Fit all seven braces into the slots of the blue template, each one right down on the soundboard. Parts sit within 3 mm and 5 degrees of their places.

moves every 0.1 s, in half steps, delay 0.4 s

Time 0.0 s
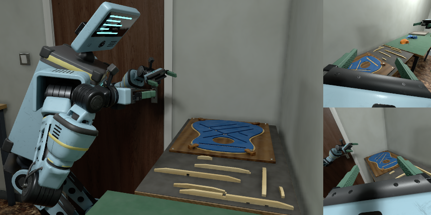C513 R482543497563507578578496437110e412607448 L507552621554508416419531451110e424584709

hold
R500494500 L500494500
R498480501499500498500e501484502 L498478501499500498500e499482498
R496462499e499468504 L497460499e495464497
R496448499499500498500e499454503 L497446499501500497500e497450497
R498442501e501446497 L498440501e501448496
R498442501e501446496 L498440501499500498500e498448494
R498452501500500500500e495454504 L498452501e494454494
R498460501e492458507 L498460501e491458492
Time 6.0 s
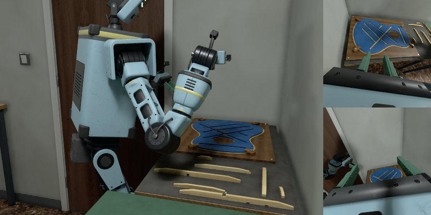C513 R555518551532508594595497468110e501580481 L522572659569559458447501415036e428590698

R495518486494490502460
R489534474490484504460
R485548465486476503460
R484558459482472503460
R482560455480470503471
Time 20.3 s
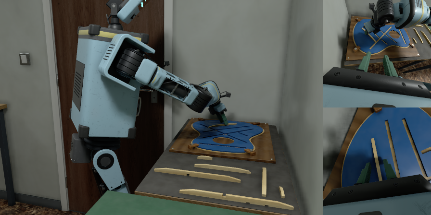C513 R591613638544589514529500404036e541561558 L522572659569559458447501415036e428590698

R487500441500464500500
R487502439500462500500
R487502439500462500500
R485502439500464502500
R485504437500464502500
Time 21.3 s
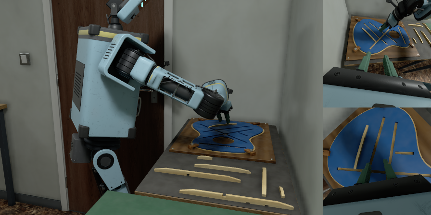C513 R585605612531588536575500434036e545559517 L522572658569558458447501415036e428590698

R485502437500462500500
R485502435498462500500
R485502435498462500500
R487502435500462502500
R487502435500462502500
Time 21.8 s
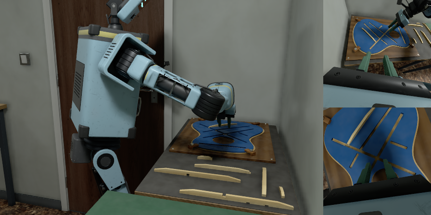C513 R581605596519588544592500461036e541555502 L522572658569558458447501415036e428590698

R485502435500462500500
R485502435500462500500
R485502433500462500500
R485500433500462500500
R485502433500462500500
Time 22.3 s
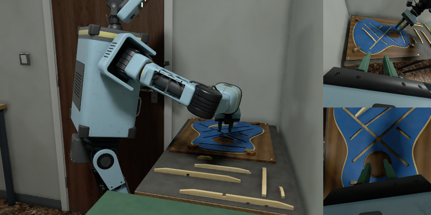C513 R577605577501588548600500499036e535549486 L522572658569559458447501415036e428590698

R485502433500462500500
R487502433498462500500
R487502433498462500500
R485502433500462500500
R485502431500462502500
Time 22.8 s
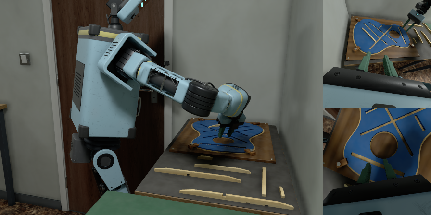C513 R573605561486587546595499530036e530545479 L522572658569559458447501415036e428590698

R487502431500462502500
R487500431500462500500
R487500431498462500500
R487500431498462500500
R487502431500462500500
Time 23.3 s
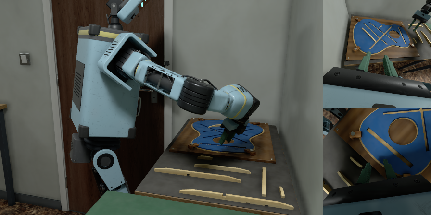C513 R568606541469587538577499564036e526542474 L522572658569559458447501415036e428590698

R487502431500462500500
R487504435500464502500
R488508443498468502500
R494520462498478500500
R495530478500488500500
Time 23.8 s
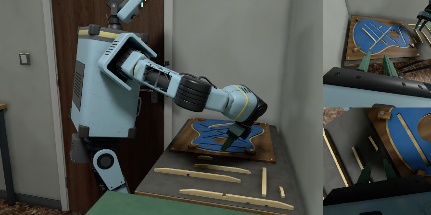C513 R564606523458587525549499587036e524539470 L522572658569559458447501415036e428590698

R498528490
R500518498
R500510502
hold
R500500500
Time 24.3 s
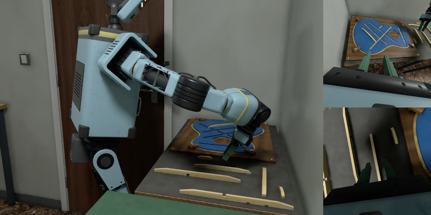C513 R562610512454587516530499595036e523539470 L522572658569559458447501415036e428590698

hold
hold
R494506500
R486512501
R480520501
R480526501500502500500
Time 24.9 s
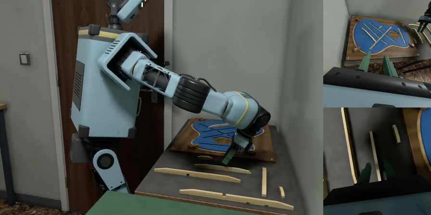C513 R562612512454587515530499595036e523540470 L522572658569559458447501415036e428590698

R486524501
R494514500
R498506500
hold
R500500500500500500464
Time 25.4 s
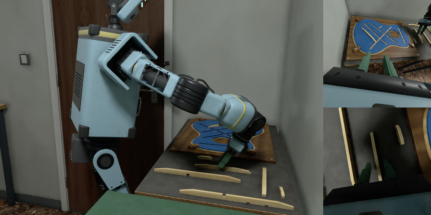C513 R558618512454587516531499595036e521541469 L522572658569559458447501415036e428590698

R500500500
hold
hold
hold
hold
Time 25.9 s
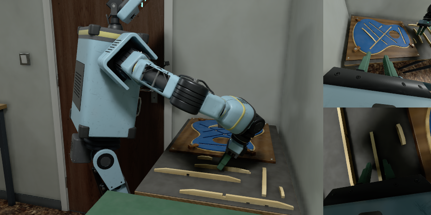C513 R558618512454587516531499595018e521541469 L522572658569559458447501415036e428590698

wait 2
R500490500
R500476500
R502456502
R504444506500504500500
R509448518500512500500
R511464532498520500500
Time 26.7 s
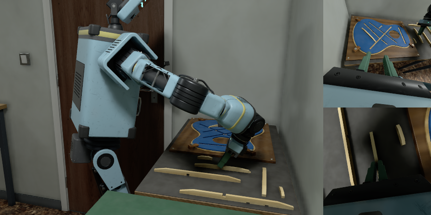C513 R558616512454587516531499595008e521540469 L522572658569559458447501415036e428590698

R516482549498528500500
R519494561498534500500
R521502565498538502500
R521502563498538502500
R521500563498538500500e517506517
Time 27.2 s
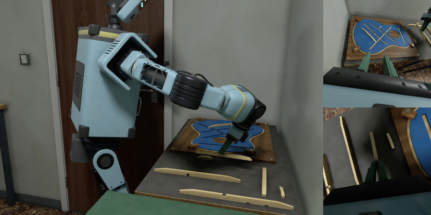C513 R560605519457588521544500590008e521537468 L522572658569559458447501415036e428590698

R521500563498538500500
R521500563498538500500
R521502563498538502500
R521500563498538500500
R521502563498538500500
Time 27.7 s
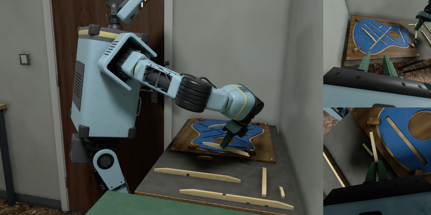C513 R566605536465588533573503569008e526540473 L522572658569558458447501415036e428590698

R523500561500538502500
R523500561500538502500
R523500561500538500500
R521500563498538500500
R521500563500538502500
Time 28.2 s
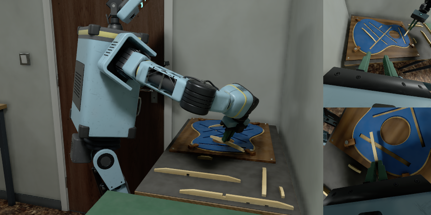C513 R572606553477588541592506539008e530544478 L522572658569559458447501415036e428590698

R521500561500538502500
R523500559500538502500
R523500561500538502500
R523500561500538502500
R521500559500538502500
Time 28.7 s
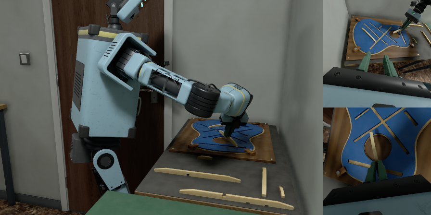C513 R578606569491588546600508504008e535548486 L522572658569559458447501415036e428590698

R521500559500538502500
R521500559502538500500
R523500559502538500500e520506545
R523500559500538502500
R523500559500538502500
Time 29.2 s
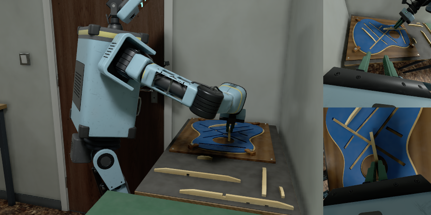C513 R584606584504588547596510473008e539551494 L522572658569559458447501415036e428590698

R521500559502538502500
R521500559502538500500
R521500559502538500500
R522500557502538500500
R524498557502538500500
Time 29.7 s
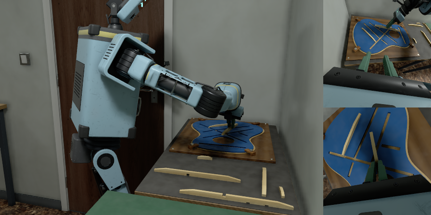C513 R591606601520588542578512438008e545555510 L522572658569559458447501415036e428590698

R524498557502538500500
R522500557502538500500
R520504553502536500500
R516508547502532500500
R513518533502522500500
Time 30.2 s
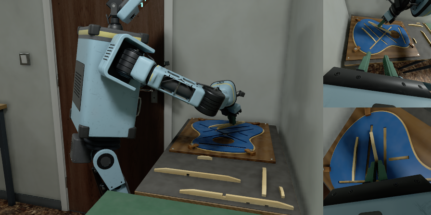C513 R597607617533588534551514415008e547558529 L522572658569559458447501415036e428590698

R507528518502512500500
R502528506
R500520502
hold
R498502500
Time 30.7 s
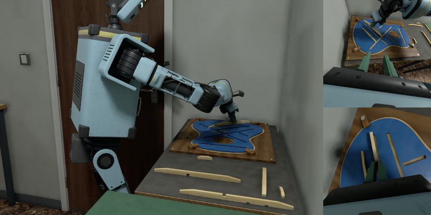C513 R601610627539588526529515406008e546559543 L522572659569559458447501415036e428590698

hold
hold
hold
R502502500
R502504500
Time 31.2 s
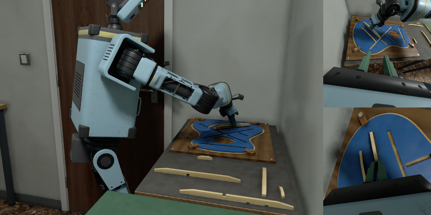C513 R601613628540588526528515405008e545560545 L522572658569559458447501415036e428590698

R500506500
R500508500
hold
R502504498
R504502496
R504502494
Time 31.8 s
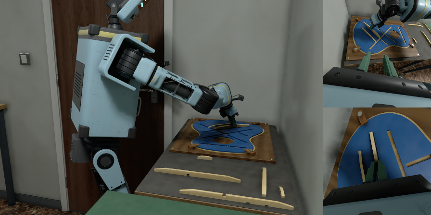C513 R601614628540588526528516405008e545561545 L522572658569559458447501415036e428590698

R504500498
R504502498498500498500
R504502498492500496500
R504504500488500493500
R502504500484500493500
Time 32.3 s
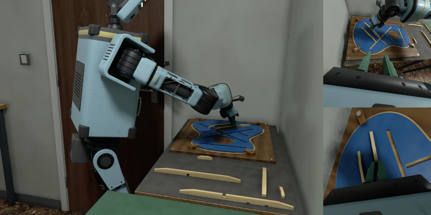C513 R602615627540588527528516405008e545561545 L522572659569559458447501415036e428590698

R502504500484500493500
R500504500486500495500
R500504500492500496500
R500502500496500498500
R500502498
